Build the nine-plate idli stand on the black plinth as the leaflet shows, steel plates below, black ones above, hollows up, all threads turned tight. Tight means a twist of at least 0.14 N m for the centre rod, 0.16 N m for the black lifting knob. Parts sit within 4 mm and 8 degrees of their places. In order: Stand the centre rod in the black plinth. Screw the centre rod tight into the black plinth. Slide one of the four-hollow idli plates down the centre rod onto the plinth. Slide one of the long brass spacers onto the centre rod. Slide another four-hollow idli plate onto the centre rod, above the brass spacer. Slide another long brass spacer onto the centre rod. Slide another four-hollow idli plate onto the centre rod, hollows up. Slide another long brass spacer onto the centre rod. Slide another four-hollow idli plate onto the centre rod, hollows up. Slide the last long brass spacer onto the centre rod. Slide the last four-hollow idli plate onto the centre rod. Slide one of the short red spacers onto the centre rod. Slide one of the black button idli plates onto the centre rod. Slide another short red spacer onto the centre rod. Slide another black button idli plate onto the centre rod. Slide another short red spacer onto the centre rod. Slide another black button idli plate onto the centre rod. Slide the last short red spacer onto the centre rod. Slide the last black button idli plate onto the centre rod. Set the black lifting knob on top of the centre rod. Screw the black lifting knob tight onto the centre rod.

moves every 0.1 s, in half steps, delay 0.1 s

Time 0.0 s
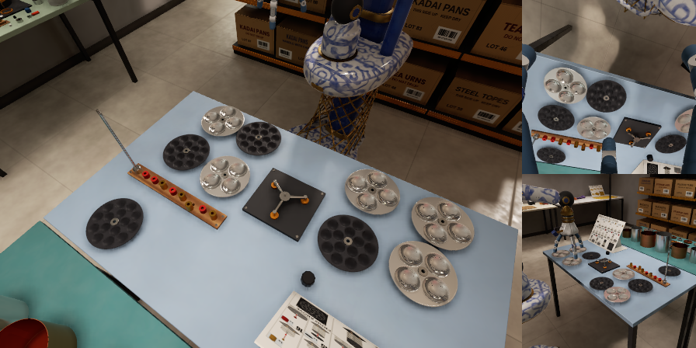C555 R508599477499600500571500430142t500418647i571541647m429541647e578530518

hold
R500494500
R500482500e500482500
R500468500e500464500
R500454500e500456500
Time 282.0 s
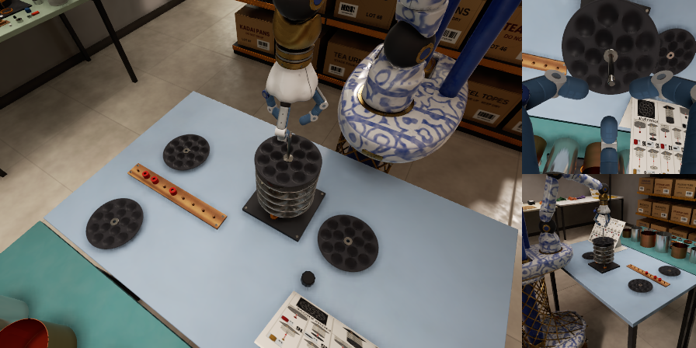C555 R509597353499600499565500424042t500470633i526515633m475515633e568510403

R452550479501530498500
R450580478500530500500
R450590478499526502500
R452584481499522502500
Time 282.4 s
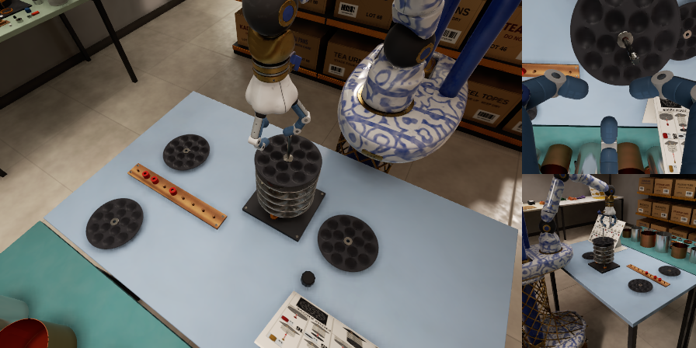C555 R499605349501600500548500412043t500470633i526515633m475515633e557514397

R461562484499514502500
R472538488499506502500
R486518493
hold
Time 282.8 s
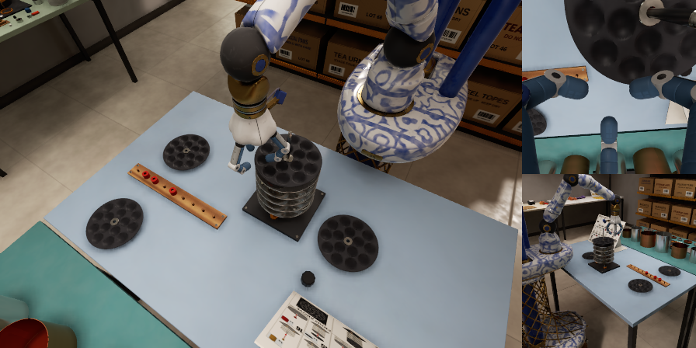C555 R491618345501600501538500407043t500470633i526515633m475515633e547520391

hold
hold
B501498500
B502491500
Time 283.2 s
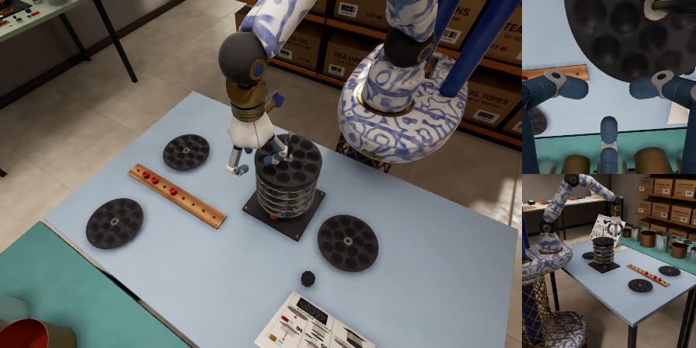C555 R490619345500600500538500407043t500470633i526515633m475515633e546521390

B504481500
R497500503 B507471500
B509463501
B511455501
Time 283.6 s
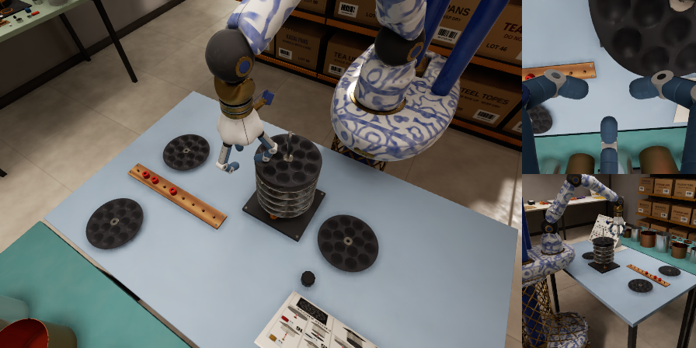C555 R483619347500600500538500407043t500470633i526515633m475515633e539520393

B512448501
B513442501
B514439501
B515436501
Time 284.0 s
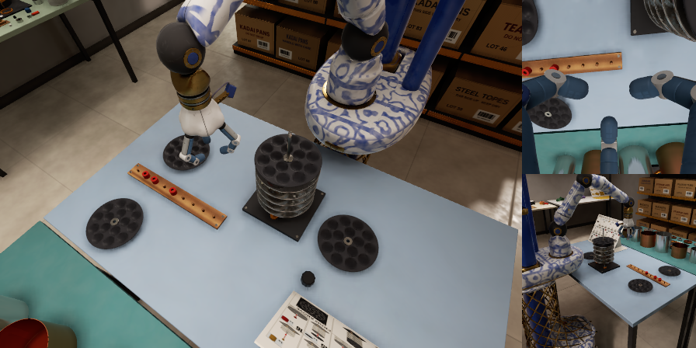C555 R459619355500600500538500407043t500470633i526515633m475515633e512520402

B515435500
B515437500
B514440501
B513445501
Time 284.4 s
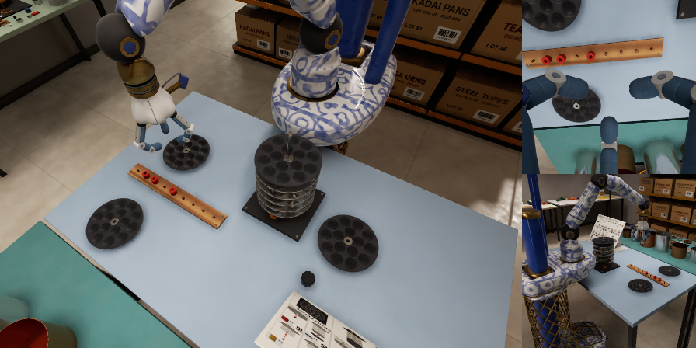C555 R435619363500600500538500407043t500470633i526515633m475515633e492520408

B512451501
B510458500
B508467500
B506476500
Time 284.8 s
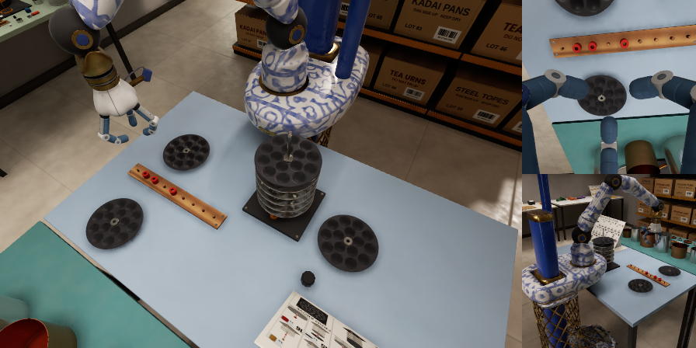C555 R413619370500600500538500408043t500470633i526515633m475515633e468520416

B503485501
hold
hold
hold
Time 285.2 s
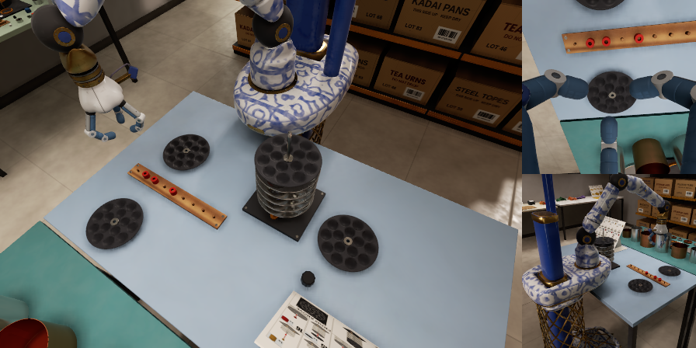C555 R408619371500600500538500408043t500470633i526515633m475515633e464520417

hold
hold
hold
hold
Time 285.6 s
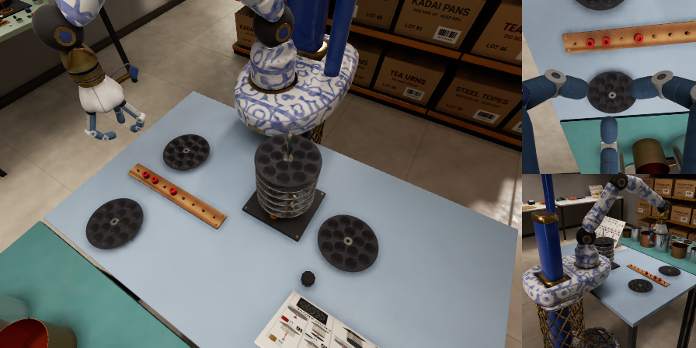C555 R408619371500600500538500408043t500470633i526515633m475515633e464520417

hold
R500512500
R499528502
R497552503
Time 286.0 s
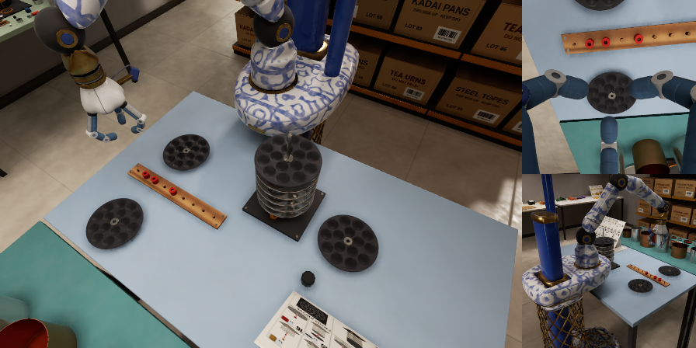C555 R408621371500600500538500408043t500470633i526515633m475515633e464521417

R497570503
R497586503
R496594505
R496598505500502500500
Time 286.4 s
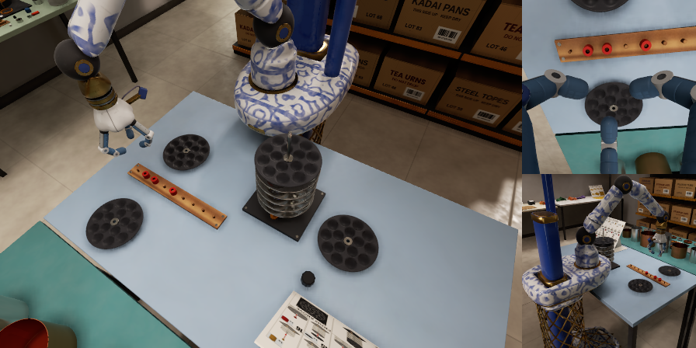C555 R407637372500600500538500408043t500470633i526515633m475515633e459525414

R496598505
R499596504
R499592504
R501582503
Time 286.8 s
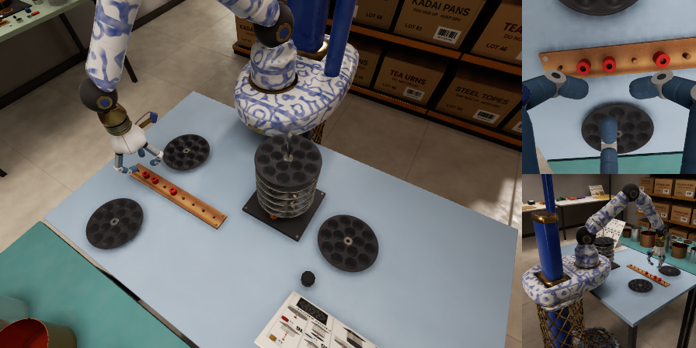C555 R406660373501600501538500407043t500470633i526515633m475515633e448537407

R500568500
R500544500
R500526500
R500510500
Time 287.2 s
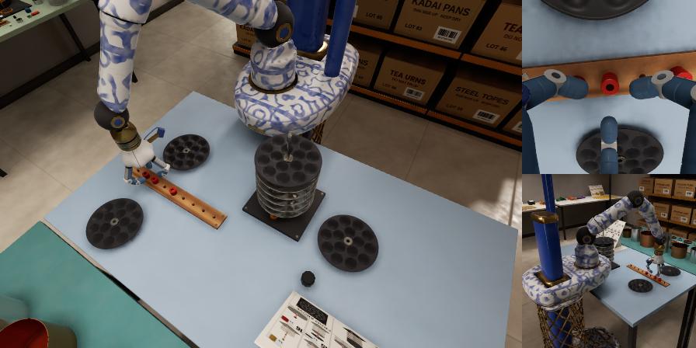C555 R406670373501600500537500407043t500470633i526515633m475515633e444543405

hold
hold
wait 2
R500506500t500502500i495498500m504497500
R500514500
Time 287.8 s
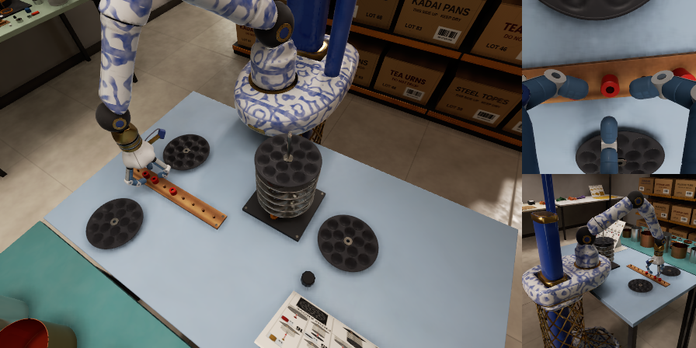C555 R406671373500600500537500407043t500470633i526515633m475515633e444544404

R500522500500498500500t500504500i495497500m504497500
R500526500t500505500i496497500m505498500
R500522500499498502500i496497500m505498500
R500516500t500504500i495497500m505498500
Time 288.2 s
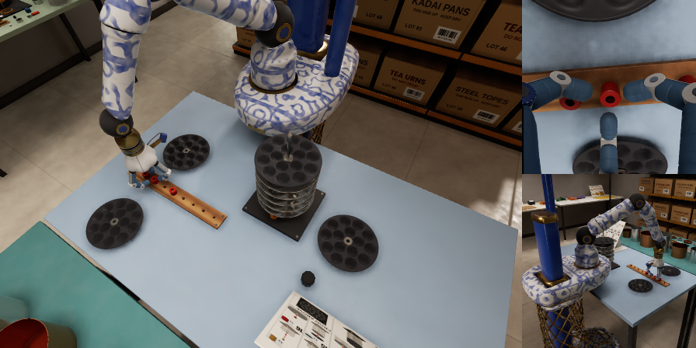C555 R406677373500600500539500408029t500476633i519511633m481511633e442548403

R500508500t500504500i495497500m504497500
Rt500504500i495497500m504497500
Rt500504500i495497500m504497500
Rt500504500i500500499m502499500
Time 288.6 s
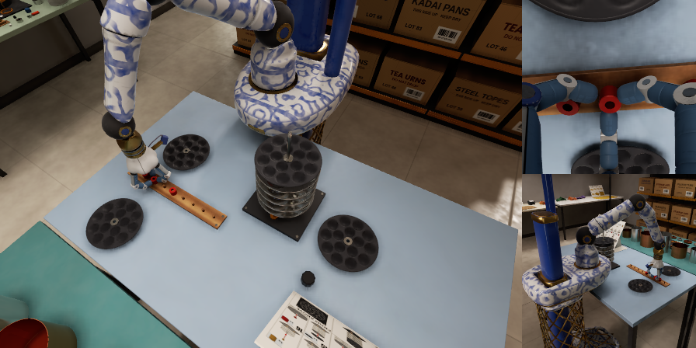C555 R406678372500600500539500408020t500480633i515508633m485508633e442548402

Rt500504500m500500499
Rt500505500i500501499
Rt500500499m501500499
Rt500501499i496498498m505498498
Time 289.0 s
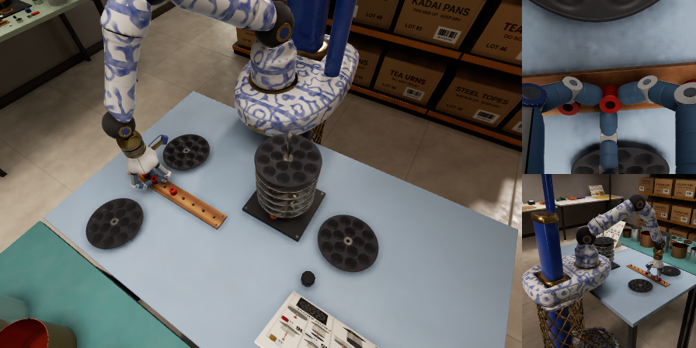C555 R406678373500600500539500408018t500485633i515509633m485508633e442548403

R500498500t500502497i493495496m508496496
R502492501t500503498i494496496m506497497
R502478501
R504462499
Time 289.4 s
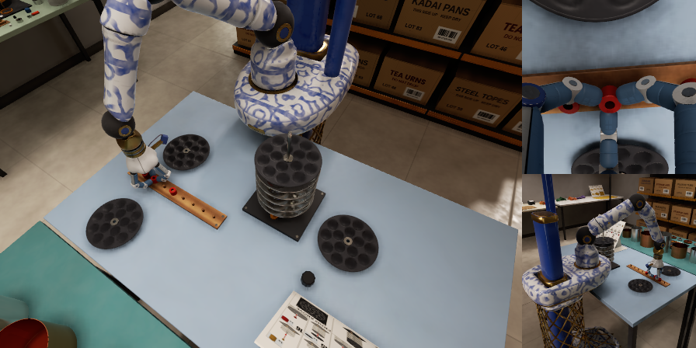C555 R407677373500600500539500408015t500484632i515508632m487507632e442548403

R514442496501498498500
R525426494501494498500
R541414491500484500500
R555410489500474500500t500503498i493497496m506497497
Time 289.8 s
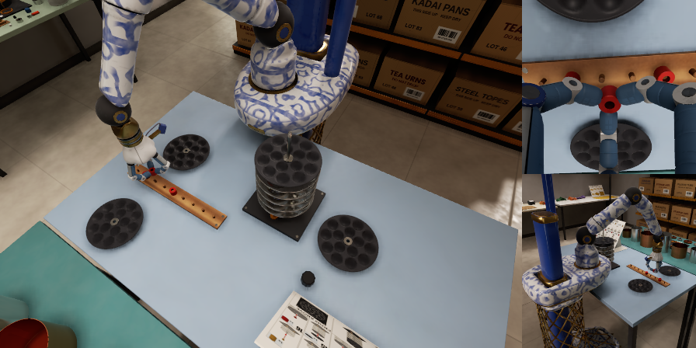C555 R410663372500600500542500409015t500484632i515508632m487507632e447539406

R566412487501468498500t500504498m507497496
R571418485501464498500i492497496
R575422484501462498500
R580424483501460498500
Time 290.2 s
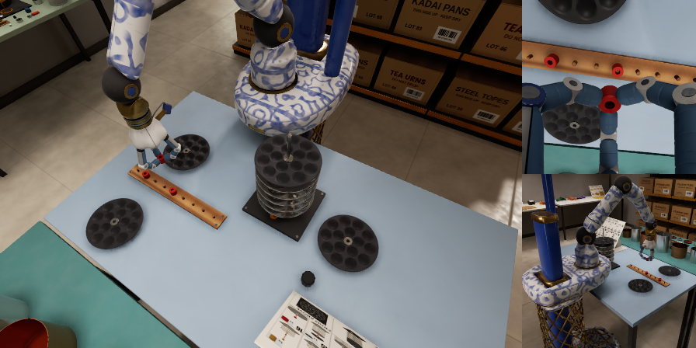C555 R427643368499600500565500424015t500484632i514508632m487507632e463523413

R582426482501460498500
R584430483501462498500
R585434481501462496500
R587434482501460498500
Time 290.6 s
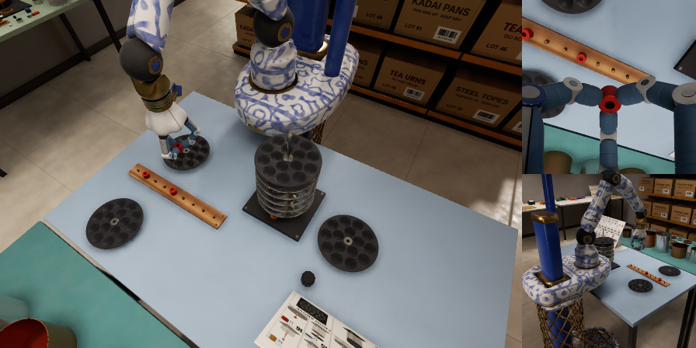C555 R442630365499600500582501443015t500484632i514508632m487507632e474516418

R589436482501460498500
R591436481501460498500
R592440479501462496500
R594442480501462496500
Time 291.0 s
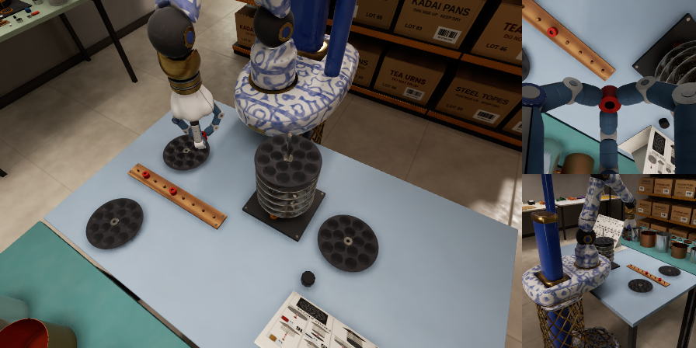C555 R461616362499600500595501468015t500485632i514508632m487507632e487510424

R596446480499460497500
R596448479499460497500
R599450477501462498500
R601456478501466498500
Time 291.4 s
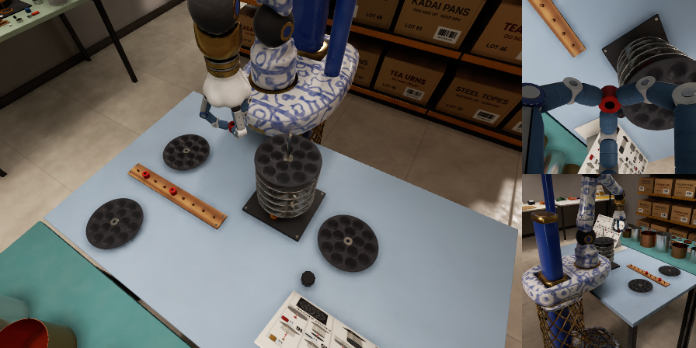C555 R482605357499600500600501496015t500485632i514508632m487507632e497508429

R603466479501472498500
R601476478501480498500
R588492480501490498500
R571508485i492496495m507498496
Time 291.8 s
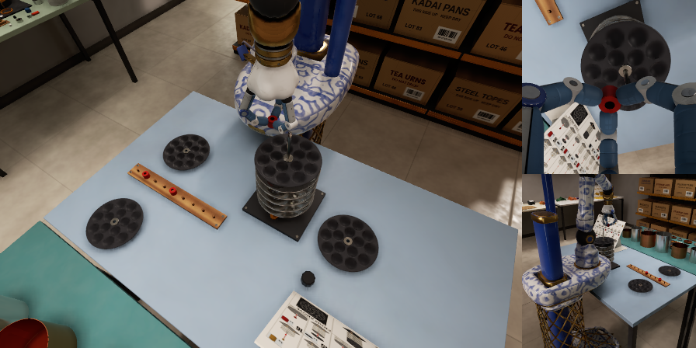C555 R503598353499600500599501514015t500485632i514508632m487507632e501508430

R544516490
R521516495t500502499i495497497m505499498
R506510500
hold
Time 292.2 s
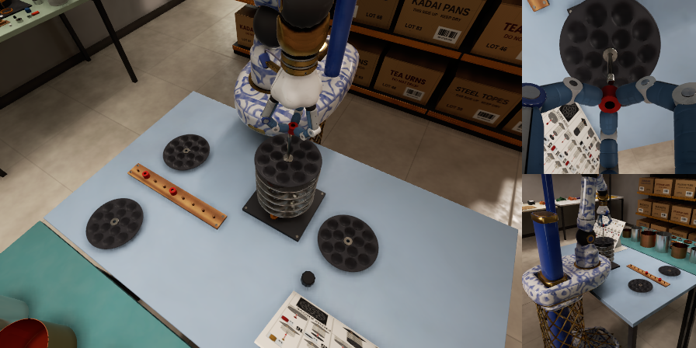C555 R512601351500600500599500515015t500484632i514508632m487507632e500509426

hold
hold
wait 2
R497500501
R494502504
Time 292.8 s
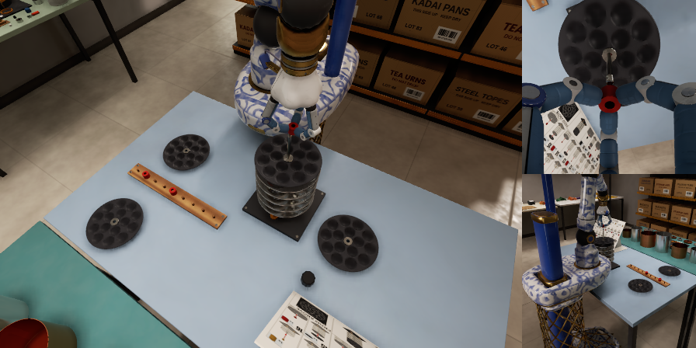C555 R512601351500600500599500515015t500484632i515508632m487507633e500509426

R493502508
R495504509
R496508505
R497510501
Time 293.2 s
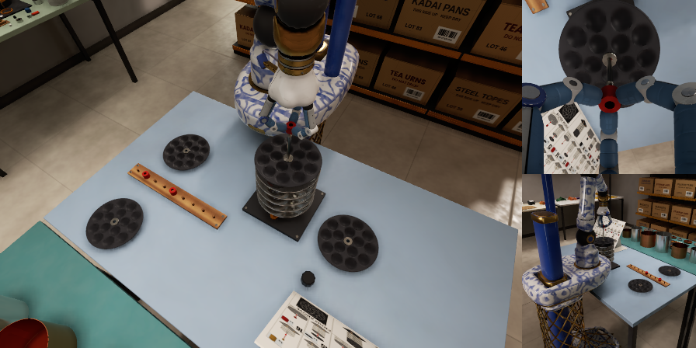C555 R510602353500600500599500515015t500484632i515508632m487507633e501508427

R500510500
hold
R500502500
hold
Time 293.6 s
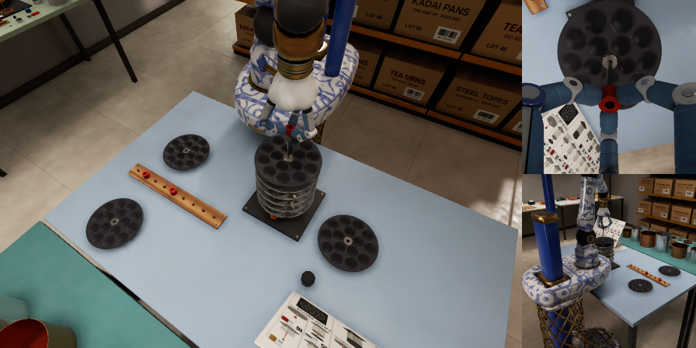C555 R510604353500600500599500515015t500484632i515507632m487507633e500508426

hold
R500510500
R502524501
R501542503
R499556502
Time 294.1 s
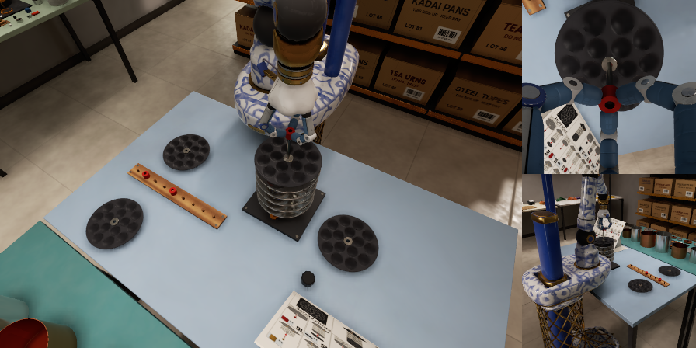C555 R510608353500600500599500515015t500484632i515507632m487507633e499509425

R501562503i493498496m505498497
R502560501t500503498m506497496
R502550501i492497495m507497496
R499536502t500504498i492496495
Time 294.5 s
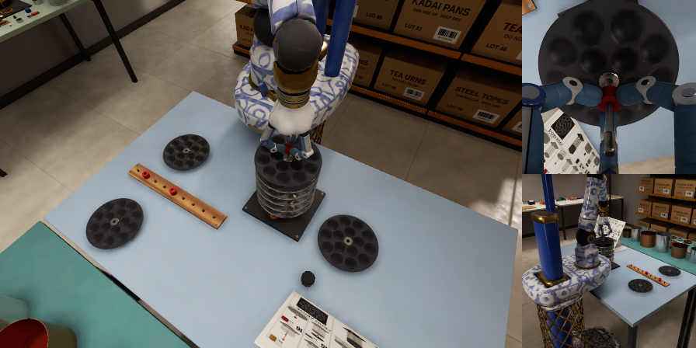C555 R511622353500600500599500515015t500484632i514508632m487507632e495511416

R499520502
R500510500
R500504500t500502499i494497496m505499497
hold
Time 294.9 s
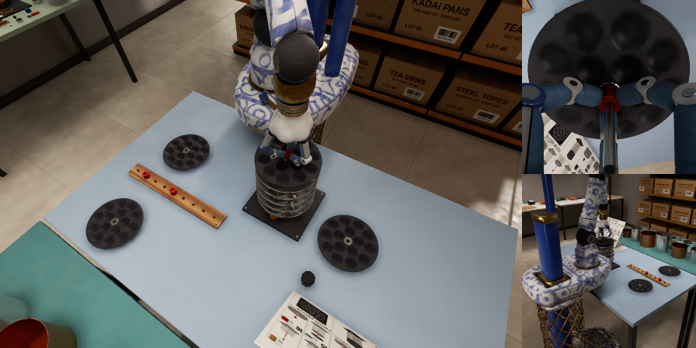C555 R511625353500600500599500515015t500484632i514508632m487507632e494512415

hold
Rt500502499i496498497m504499498
R502496501t500501499i498499499m501500499
R502488501t500499500i501500500m499500500
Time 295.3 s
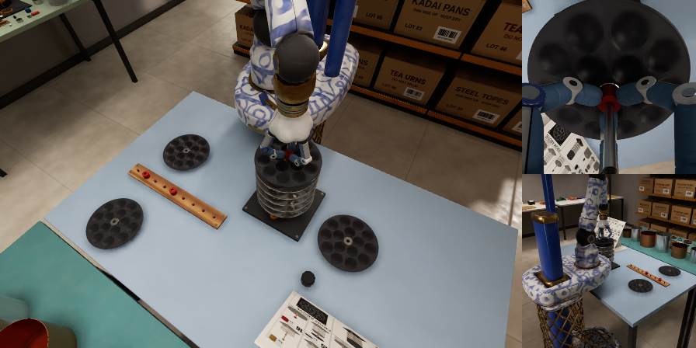C555 R511625353500600500599500515016t500484632i515508632m486507632e494512415

R500478500i501501500m499501500
R499460502t500498500i502501500m499501500
R500442500t500497500i502501500m498502500
R503422499t500494500i504503500m495503500
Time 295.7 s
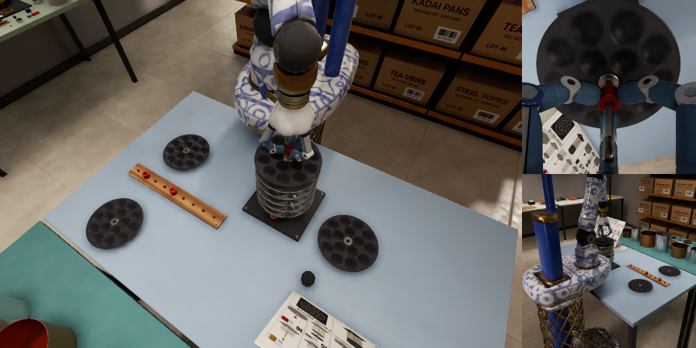C555 R511618353500600500599500515020t500482632i516509632m485508633e495511418

R509414493t500489501i509506500m490506500
R524426481500496500500t500490501
R541448468503490499500m494504500
R559482453503482499500t500498499m497502500
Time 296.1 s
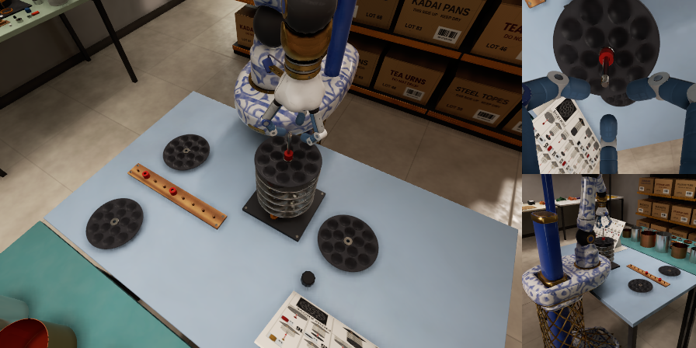C555 R514602351500600499599500517040t500471633i524514632m476513633e500509425

R571516442500474500500
R574542441500470500500
R570558444500468500500
R566570449498466499500
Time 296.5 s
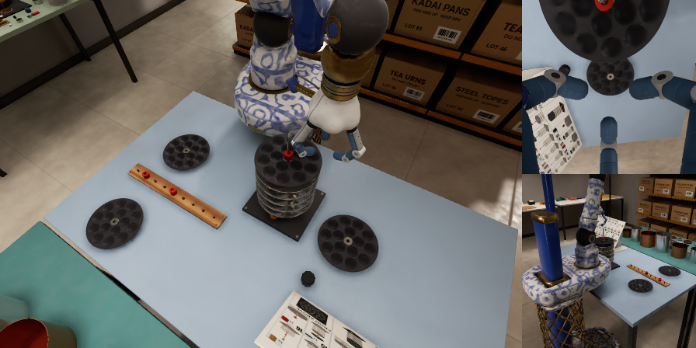C555 R529606339500600501594500535043t500470632i525515632m474515633e496514409

R561576452498466499500
R555584458498466499500
R552590461496466499500
R546594465497466497500
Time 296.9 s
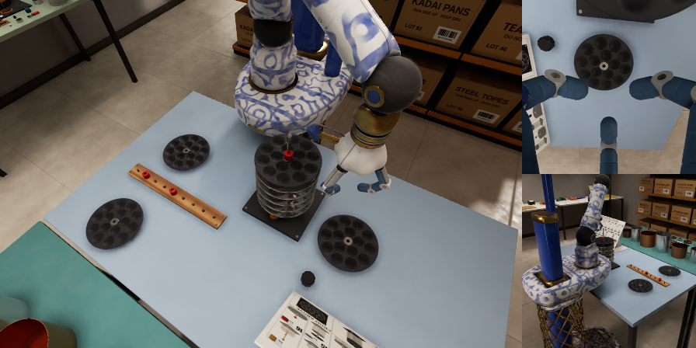C555 R541623329499600501582500557043t500470632i526515633m474515633e497525390

R538596471499468497500
R532602475498468499500
R528606480496468499500
R520606486496472499500
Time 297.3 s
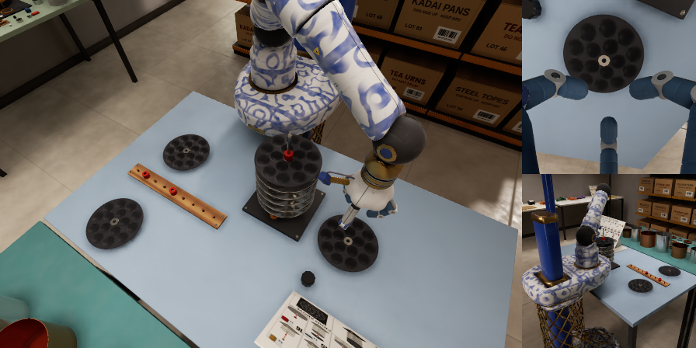C555 R549643323500600501566499575043t500470632i526515633m474515633e501539375

R514604490498478499500
R509596493498486499500
R506582496
R502558501498498499500
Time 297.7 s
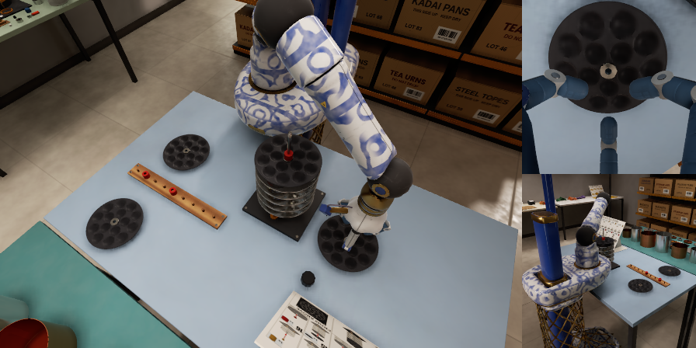C555 R552666320500600501555499583043t500470632i526515633m474515633e506555365

R499534502
R498514499
hold
R500500500
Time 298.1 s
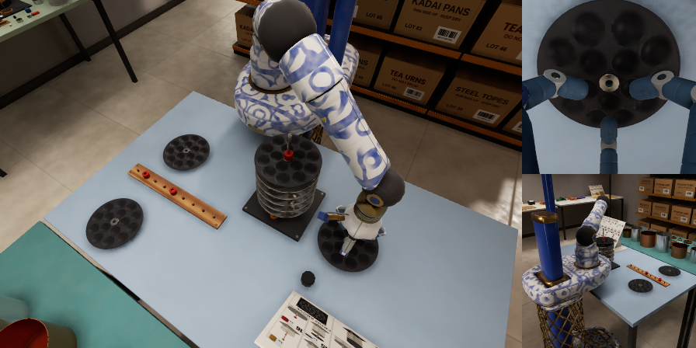C555 R552671320500600500555500584043t500470632i526515633m474515633e507557364

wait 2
R499500502e519488507
Re542478514
Re551476518
Re553478518
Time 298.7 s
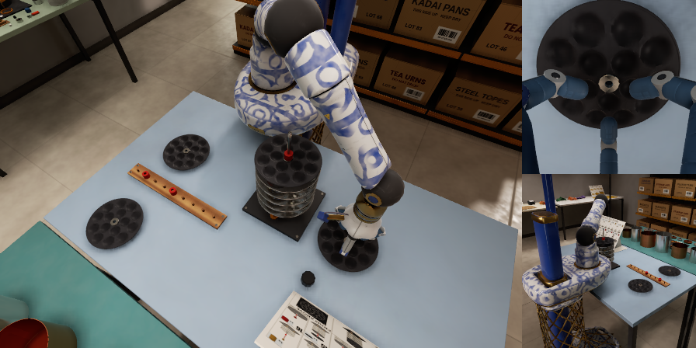C555 R553671321500600500555500584043t500470632i526515633m474515633e514554366

R498498499e553482518
Re547486518
R501498498
hold
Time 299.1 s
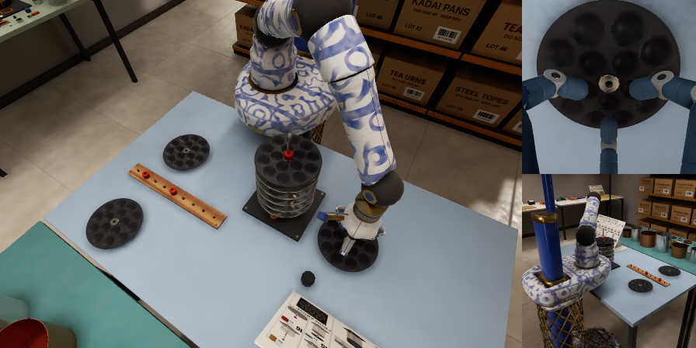C555 R553671321500600500555500584043t500470632i526515633m474515633e522551369

hold
hold
R499508502t500499501i499499500m502499500
R501516503t500502501i496498500m504498500
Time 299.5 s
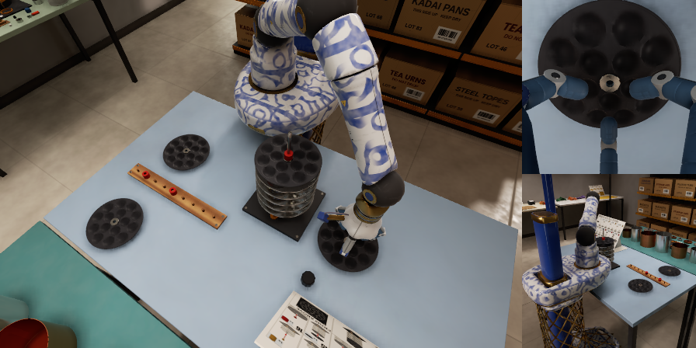C555 R553671320500600500555500584043t500470632i526515633m474515633e522551369

R502524501m504498500
R504530501t500504500i496498500m504498500
R502528501t500505500i496497500m504498500
R500520500t500505500i496497500m504498500
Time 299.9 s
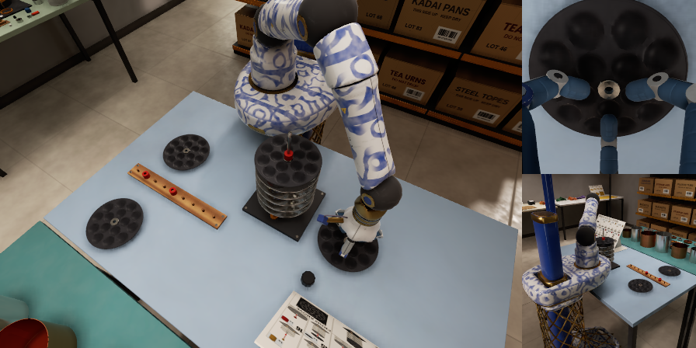C555 R553676321500600500555499584036t500472633i522513632m478513633e523555368

R500512500t500504500i496497500m504497500
R500506500t500504500i496498500m504497500
Rt500503500i496498500m504498500
Rt500503500i496498500m504498500
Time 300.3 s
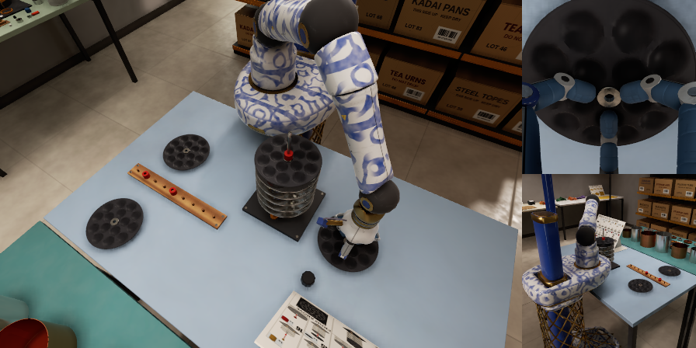C555 R553679321500600500555500584025t500478632i517510632m483510632e524556367

Rt500503500i500500501m504498500
Rt500504500m504498500
Rt500504500i501501500m504498500
Rt500499500i498499500m501500500
